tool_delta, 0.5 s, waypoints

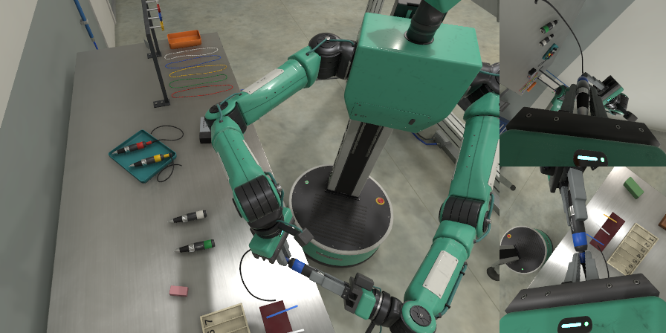R 75 695 267, 31 93 -18, -48 -2 -88, 11. L 145 705 229, -88 0 47, -25 -84 -48, 25. Camera 936, 0 80 60, 100 0 0

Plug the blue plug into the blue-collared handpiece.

R491499496501502501490 L499500507500500500475
